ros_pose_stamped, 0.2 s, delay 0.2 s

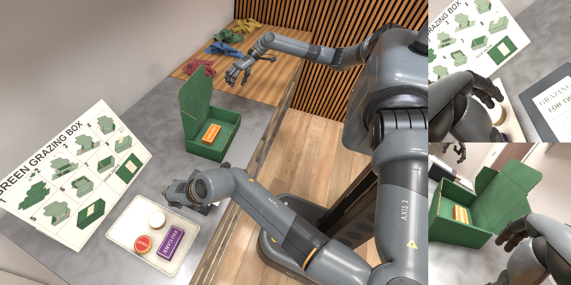R 584 -237 935, 17 30 -94, 44 83 34, 62, tips 17 8 123, 27 86 125, 6 86 124, -16 86 121. L 483 415 923, 0 0 -100, -100 -5 0, 65, tips 17 -6 123, 27 -88 124, 6 -88 124, -13 -40 66. Base. Camera 259 657 1555, 30 -59 -75, -89 -45 -1
right_pose: {position: {x: 0.5839, y: -0.2371, z: 0.9355}, orientation: {x: 0.239, y: 0.955, z: 0.168, w: 0.045}}
right_gripper: {position: 0.0617}
right_thumb: {thumb_x: 0.0168, thumb_y: 0.0076, thumb_z: 0.1235}
right_index: {index_x: 0.0271, index_y: 0.0857, index_z: 0.1246}
right_middle: {middle_x: 0.0056, middle_y: 0.0861, middle_z: 0.1244}
right_ring: {ring_x: -0.0161, ring_y: 0.0863, ring_z: 0.1211}
left_pose: {position: {x: 0.4834, y: 0.4148, z: 0.9235}, orientation: {x: 0.723, y: -0.690, z: -0.002, w: 0.001}}
left_gripper: {position: 0.0653}
left_thumb: {thumb_x: 0.0168, thumb_y: -0.0060, thumb_z: 0.1235}
left_index: {index_x: 0.0273, index_y: -0.0876, index_z: 0.1244}
left_middle: {middle_x: 0.0056, middle_y: -0.0879, middle_z: 0.1245}
left_ring: {ring_x: -0.0131, ring_y: -0.0401, ring_z: 0.0664}
base: {forward: 0.0000, left: 0.0000, turn_left: 0.000}

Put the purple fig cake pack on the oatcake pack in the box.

right_pose: {position: {x: 0.5840, y: -0.2371, z: 0.9354}, orientation: {x: 0.240, y: 0.955, z: 0.168, w: 0.045}}
right_gripper: {position: 0.0619}
right_thumb: {thumb_x: 0.0167, thumb_y: 0.0077, thumb_z: 0.1235}
right_index: {index_x: 0.0268, index_y: 0.0859, index_z: 0.1245}
right_ring: {ring_x: -0.0160, ring_y: 0.0860, ring_z: 0.1210}
left_pose: {position: {x: 0.4864, y: 0.5101, z: 0.9185}, orientation: {x: 0.724, y: -0.689, z: -0.003, w: 0.000}}
left_gripper: {position: 0.0654}
left_thumb: {thumb_x: 0.0169, thumb_y: -0.0060, thumb_z: 0.1235}
left_index: {index_x: 0.0275, index_y: -0.0877, index_z: 0.1245}
left_middle: {middle_x: 0.0056, middle_y: -0.0886, middle_z: 0.1248}
left_ring: {ring_x: -0.0133, ring_y: -0.0400, ring_z: 0.0665}
